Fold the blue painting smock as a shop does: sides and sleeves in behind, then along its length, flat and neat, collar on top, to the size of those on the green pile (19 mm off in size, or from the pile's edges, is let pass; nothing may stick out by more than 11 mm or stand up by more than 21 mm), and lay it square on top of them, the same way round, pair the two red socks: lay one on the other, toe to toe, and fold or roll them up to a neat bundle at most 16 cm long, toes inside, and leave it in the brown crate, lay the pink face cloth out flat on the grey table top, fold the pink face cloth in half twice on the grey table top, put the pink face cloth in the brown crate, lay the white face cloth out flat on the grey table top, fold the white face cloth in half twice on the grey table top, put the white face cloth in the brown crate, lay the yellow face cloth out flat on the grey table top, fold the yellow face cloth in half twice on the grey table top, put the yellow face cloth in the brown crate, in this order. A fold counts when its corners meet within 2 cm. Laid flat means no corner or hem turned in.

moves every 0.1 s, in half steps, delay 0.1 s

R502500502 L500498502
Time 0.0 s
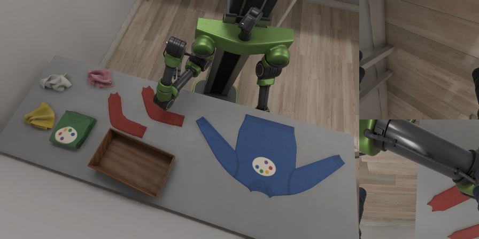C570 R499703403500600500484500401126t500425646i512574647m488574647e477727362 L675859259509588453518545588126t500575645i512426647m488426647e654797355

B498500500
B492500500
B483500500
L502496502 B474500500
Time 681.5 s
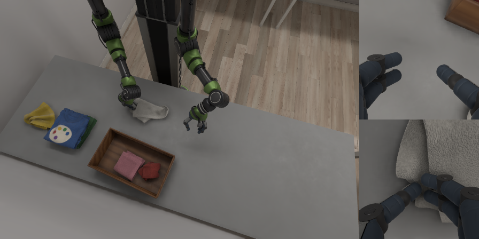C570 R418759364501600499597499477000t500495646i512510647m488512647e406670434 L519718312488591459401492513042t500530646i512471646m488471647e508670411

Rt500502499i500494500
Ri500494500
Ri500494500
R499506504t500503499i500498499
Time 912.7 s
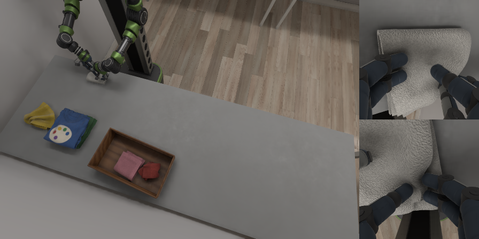C570 R343755438504599491405507531008t500485646i512511647m488510647e328684533 L358755422455588512414453521027t500523645i512478647m488478647e435686484

Rt500506500i500494500m500494500
Rt500507499i500494499m500494499
Rt500502499i500493499m500494499
Rt500505498i500496498m500497498 Li500498500m500498500
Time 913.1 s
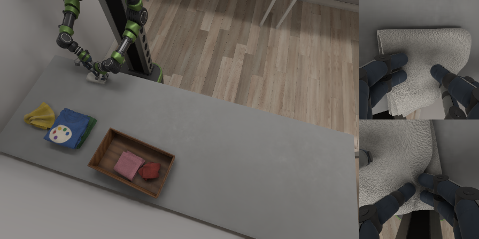C570 R343755438504599491405507531002t500488647i512507648m488506647e328684533 L358755422455588512414453521027t500523645i512478647m488478647e435686484

Rt500509496i500494497m500494497
Rt500513495i500492496m500492496
Rt500514494i500491496m500491496
hold
Li500498501m500498501
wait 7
Li500499501
hold
hold
R500494502500500502500
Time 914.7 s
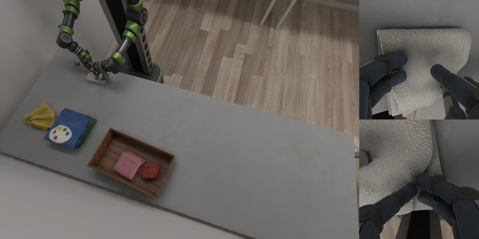C570 R343755438504599491405507531000t500490646i512505647m488505646e328684533 L358755422455588512414453521027t500523645i512478647m488478647e435686484

R500490502
R502486502501500504500
R502484502
R504482503501500504500
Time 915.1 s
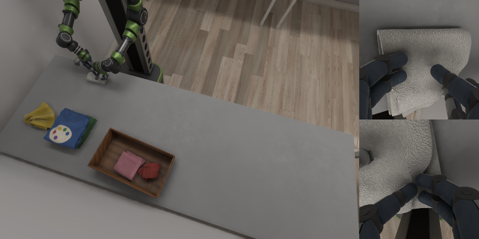C570 R343754438503600491405506531000t500490646i512505647m488505646e328683533 L358755422455588512414453521027t500523645i512478647m488478647e435686484

R502482502501500504500 Li500498500
R502482500501500506500
R502482500503502509500
R504482501502502511500
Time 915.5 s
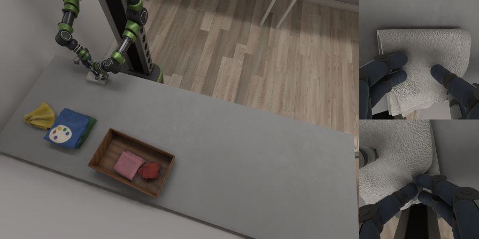C570 R343751438500600492405503531000t500490646i512505647m488505646e327683533 L358755422455588512414453521027t500523645i512478647m488478647e435686484

R502480500504502511500
R502480500504500511500
R502480500505500509500
R502486500503500507500
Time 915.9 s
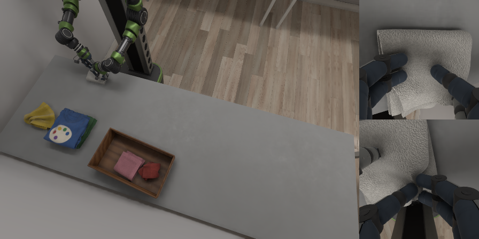C570 R344748438494600494405496532000t500490645i512505647m488505646e326684533 L358755422455588512414453521027t500523645i512478647m488478647e435686484

hold
L502502502m500497500
hold
hold
L502494502m500496501
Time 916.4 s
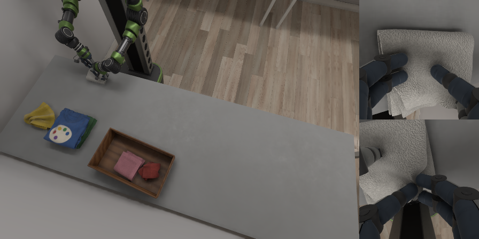C570 R344746438491599496406493532000t500490645i512505647m488505646e325684532 L358755422455588512414453521027t500523645i512478646m488479646e435686484

R502500502500500502500 L504486501m500495501
R501500504501500504500 L506482501
L506480501m500496501
R502500502501500504500 L506480501i500499500m500498501
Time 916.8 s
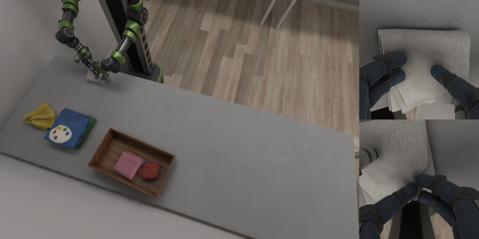C570 R344746438490599496406491532000t500490645i512505647m488505646e325684532 L358753422455588512414453521029t500523645i512477647m488476647e436686485

R502500502501502504500 L508478499i500501500m500501500
R502500502505504507500 L517480495499502496500m500503500
R500500502508506510500 L528480489497500491500
R502502502510508512500 L537480486496500487500
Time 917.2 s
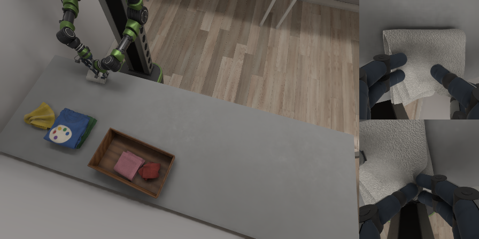C570 R344746438486599498406488533000t500490645i512505647m488505646e324684531 L361749421456589512414455522029t500523645i512477647m488476647e436686486

R502502502510508514500 L541480487496500487500
R502502502512508514500 L541480487496500485500
R500500502512508514500 L541482487496500485500
R500500502512510514500 L539482486496500485500
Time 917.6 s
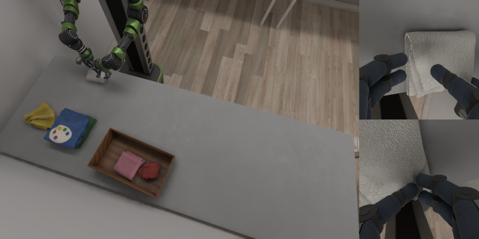C570 R344747439478597506410478536000t500490645i512505647m488505647e324685527 L368746418464593510410462523028t500523645i512478647m488478647e436686488

R502500502512510514500 L539482486496500487500
R502500502511510518500 L539484486496500487500
R502500502512508522500 L537490488496500487500
R502502500514508527500 L536492490498500489500
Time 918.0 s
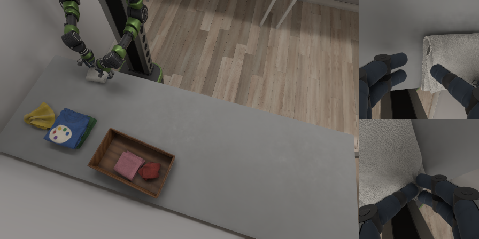C570 R343747439467593515416464540000t500490645i512505647m488505647e324686521 L376743415472596507407471523028t500523645i512478647m488478647e436686489

R502502502514508527500 L536494492498500489500
R502502502514508527500 L536494492498500489500
R502500502514508527500 L534494492496500487500
R502500502514508527500 L534494492496500487500
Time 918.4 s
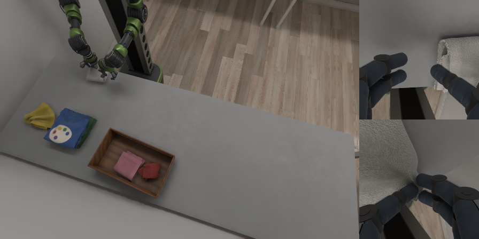C570 R343747439455586524424449540000t500491645i512505647m488505647e325686515 L382742414477597506406477524028t500523645i512478647m488478647e436686489

R502500500514508527500 L534494492498500489500
R502500500509506518500 L523496494
R500500502 L513496498499502496500
L502498500
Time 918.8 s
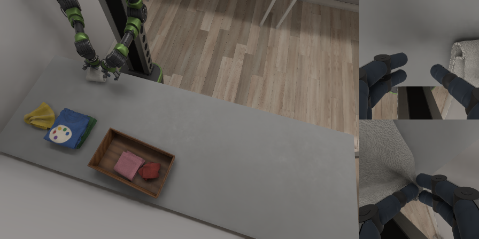C570 R343747439444577532434436539000t500491645i512505647m488505647e328686507 L387741412483598505405482524028t500523645i512478647m488478647e435686489

hold
R500500502 L500500502500500500500
hold
R500494498495498491500
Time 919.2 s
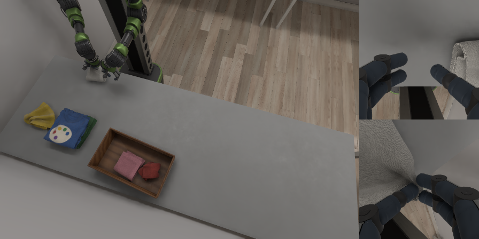C570 R343747439444577532434436539000t500491645i512505647m488505647e328686507 L387741412484599504405483525028t500523645i512478647m488478647e435686489

R498488498491494482500 L500498502
R498484498486492475500
R499482496484492473500
R499482496484492473500
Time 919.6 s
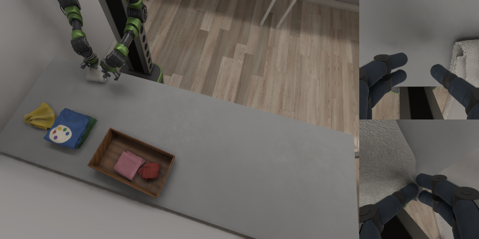C570 R343746438452584526426446540000t500491645i512505647m488505647e327686511 L387741412483599505405483525028t500523645i512478647m488478647e435686489

R497482495484492473500
R497484495486490473500
R497484493486492473500
R498484489484490475500
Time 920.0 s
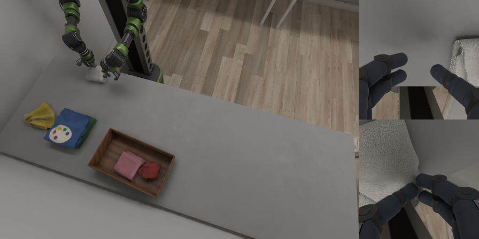C570 R343743437466593516416463540000t500491645i512505647m488505647e325686518 L387741412483599505405483525028t500523645i512478647m488478647e435686489

R496484487481490479500
R495484483481490480500
R495486483481490480500
R495486481479490480500
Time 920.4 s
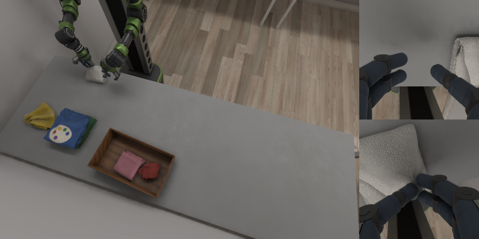C570 R343740433481598502409481537000t500490645i512505647m488505646e325685524 L387741412483599505405483525028t500523645i512478647m488478647e435686489

R495486481479490482500
R495484483479490482500
R495484481481490482500
R496488479486492487500
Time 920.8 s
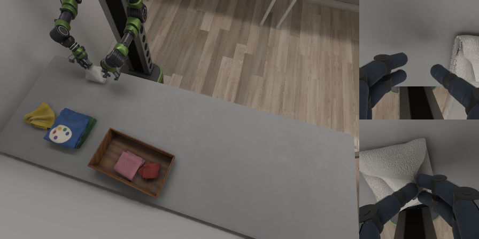C570 R342738430491599490406495533000t500490645i512505647m488505646e326685527 L387741412483599505405483525028t500523645i512478647m488478647e435686489

R494494477493494495500
R494496475496496499500
R494496475498496502500
R494494475498496502500
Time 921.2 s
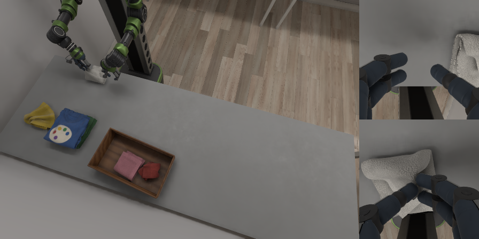C570 R341737425495599485405500530000t500490645i512505647m488505646e327685525 L387741412483599505405483525028t500523645i512478647m488478647e435686489

R494496475498496502500
R494496475498496502500
R496496477498494502500
R496494477
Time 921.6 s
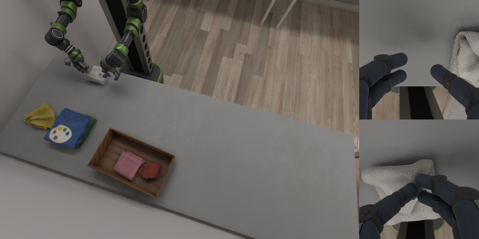C570 R340736420495599484404499527000t500490645i512505647m488505646e327686520 L387741412483599505405483525028t500523645i512478647m488478647e435686489

R494496475498496502500
R495500473
R493504472500496500500
R493508472
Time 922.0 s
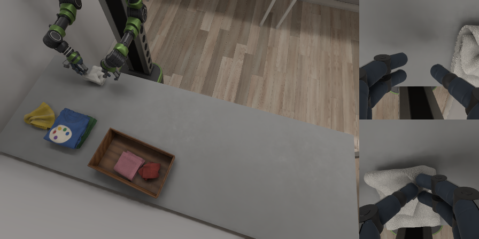C570 R339736415494598483403499525000t500490645i512505647m488504646e327686516 L387741412483599505405483525028t500523645i512478647m488478647e435686489

R493508472500498500500
R493510472500498502500
R493510472
R492510474500498500500
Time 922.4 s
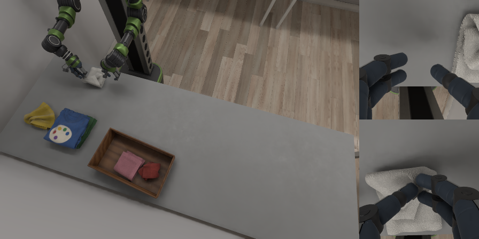C570 R338738410494598483403499524000t500490645i512505647m488504646e327686510 L387741412483599505405483525028t500523645i512478647m488478647e435686489

R492510474500498500500
R493508472
R493510472498498500500
R492512474500498500500
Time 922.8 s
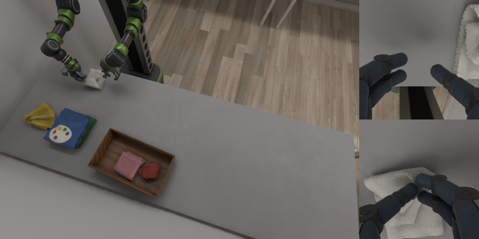C570 R337740405495598484403498523000t500490645i512505647m488504646e327686505 L387741412483599505405483525028t500523645i512478647m488478647e435686489

R494514479
R494516479
R495518481502500500500
R493516481
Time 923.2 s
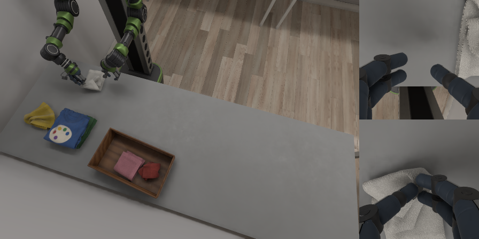C570 R335743400495599484402498522000t500490645i512505647m488504646e326686500 L387741412483599505405483525028t500523645i512478647m488478647e435686489

R493516481
R495516481502500498500
R496516479
R496518479
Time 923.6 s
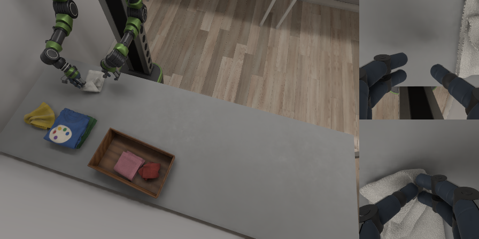C570 R334746396495599485402498522000t500490645i512505647m488504646e326685495 L387741412483599505405483525028t500523645i512478647m488478647e435686489

R495516481
R496510489500500500500
hold
hold
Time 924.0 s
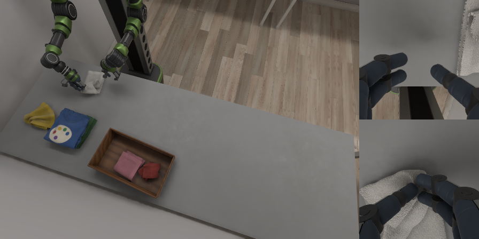C570 R333749393495599486402499522000t500490645i512505647m488504646e325684491 L387741412483599505405483525028t500523645i512478647m488478647e435686489

hold
Rt500509496i500493496m500494497
Rt500500498i500503498m500504499
Rt500489500i500514500m500515501
Rt500486501i500517500m500518501
Rt500486501i500516501m500517501
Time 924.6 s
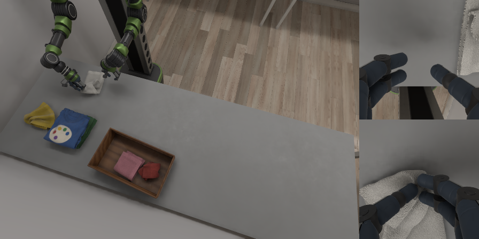C570 R333749393495599486402499522002t500489644i512508646m488508646e325684491 L387741412483599505405483525028t500523645i512478647m488478647e435686489

Rt500493500i500509500m500509500
Rm500503500
Ri500501500
hold
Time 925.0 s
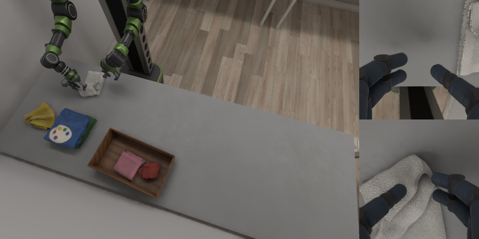C570 R333749393495599486402499522030t500476645i512523647m488523647e325684491 L387741412483599505405483525028t500523645i512478647m488478647e435686489

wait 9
R500486500t500491500i500508500m500509500 Lt500509500i500492500m500492500
R500470500t500485500i500515500m500515500 Lt500517500i500484500m500484500
R500460502 Lt500520500i500480500m500480500
R502456502i500509500
R502458502
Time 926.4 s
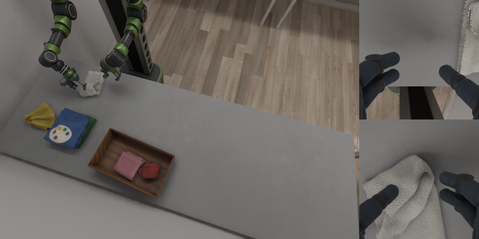C570 R333745393495599486402499522053t500464645i512534647m488534647e325684491 L387741412483599505405483525054t500536646i512465647m488465647e435686489

R501460504500498500500
R498470522495492505500 L497500504
R496480544490484510500 L493498505500498498500
R498490560485478514500 L491498507
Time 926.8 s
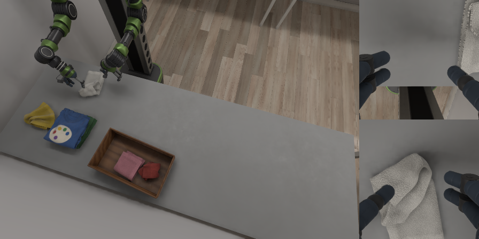C570 R333738395494599484402497519059t500461645i512538647m488538647e326685495 L387741412484599505405483524069t500544645i512457647m488457647e435686489

R497492564483476515500 L488496508498498498500
R497494564483474515500 L488498508498498498500
R495494562485474518500 L489498506
R495494562485476518500 L491498505500496498500
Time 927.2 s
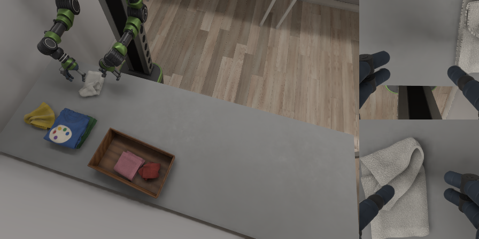C570 R332736405489596474401490507059t500461645i512538647m488538647e327686506 L385741413485599504404484523069t500544645i512457647m488457647e436686489

R495492562483476515500 L491498505
R495494562483476515500 L491498507498498498500
R497494562483476515500 L488498508498498498500
R504498560483474517500 L486498508498498498500
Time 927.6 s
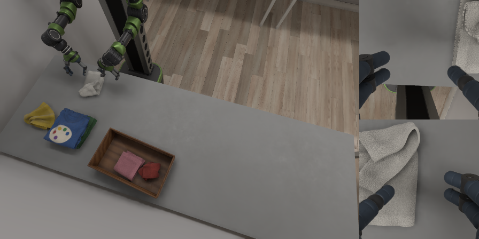C570 R331735415485591462402480493059t500461645i512538647m488538647e328686521 L383741414486599504403486522069t500544645i512457647m488457647e436686489

R509502554482474519500 L484500509500498498500
R514504551480472519500 L484500509499498496500
R514506551480472519500 L484500509
R514506551480472519500 L485500507499498496500
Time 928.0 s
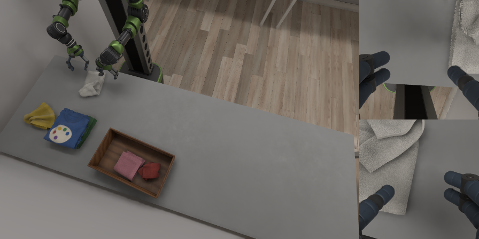C570 R332735425482585450407468480059t500461645i512538647m488538647e327683536 L381741415488599503403488521069t500544645i512457647m488457647e437686489

R514506551480472519500 L482500509
R514504549480470519500 L482500509498498498500
R514506549481470517500 L482500509498498498500
R516506549481472517500 L484500509499498496500
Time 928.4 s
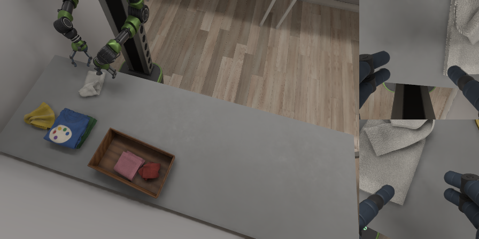C570 R335736433483575437417455469059t500461645i512538647m488538647e325678549 L377741416490599502402490520069t500544645i512457647m488457647e437686489

R515506551480472519500 L483500507
R514506551480472519500 L483500507501498496500
R514506549480472519500 L483500507
R517512543480470519500 L480502509499498496500
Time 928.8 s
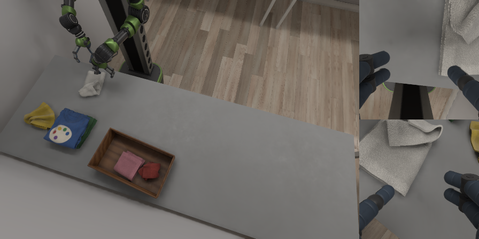C570 R337737443488564424430440461059t500461645i512538647m488538647e318670562 L374741418493600502402493518069t500544645i512457647m488457647e438686488

R522516538480470519500 L476502510
R525520533480470519500 L472504511499498496500
R525520531479470519500 L472504511499498496500
R525522531480472519500 L472506511499496496500
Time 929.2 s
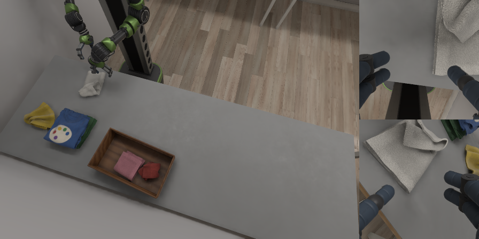C570 R341739449495555416444429457059t500461645i512538647m488538647e310667565 L370742419495600501402495518069t500544645i512457647m488457647e438686487

R525522533480472519500 L472506511
R525522531480470519500 L472506511498498498500
R525522531480470519500 L472504511499498496500
R525522531480470519500 L472504511499498496500
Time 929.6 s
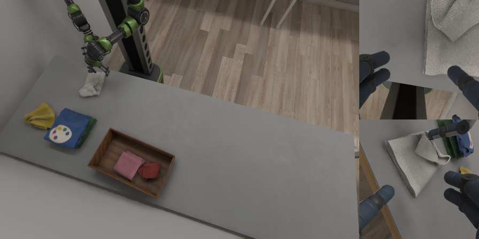C570 R345743454504543410461418458059t500461645i512538647m488538647e293665560 L365743421498600501401498516069t500544645i512457647m488457647e437686485

R527522529481472517500 L472504511499498496500
R527530521483476515500 L472508511
R528538513485480514500 L472510511500498500500
R529546507488482512500 L473510514
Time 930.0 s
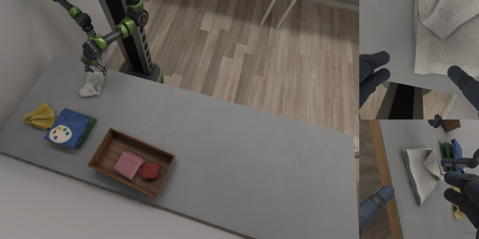C570 R350747459517534407477410463059t500461645i512538647m488538647e276665542 L360744423501600500401501515069t500544645i512457647m488457647e436686483

R531548507488484510500 L471508513500498502500
R529550507488484510500 L471510513500498500500
R529546507490484510500 L474510512
R519532505 L483506507500498500500
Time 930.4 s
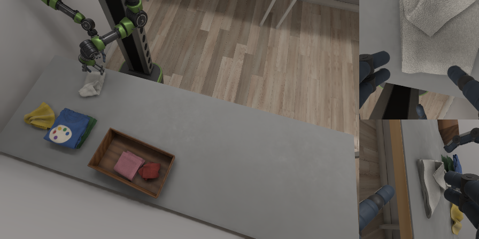C570 R355756460525528407487406469059t500461645i512538647m488538647e276669527 L354746425501600500401501514069t500544645i512457647m488457647e435686481

R510514504497496504500
hold
hold
hold
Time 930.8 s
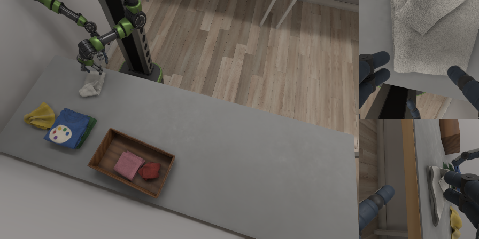C570 R357760461528526407491405471059t500461645i512538647m488538647e278672522 L352747426501600500401501513069t500544645i512457647m488457647e434686480

hold
hold
L492510499
L485518495
L477526492
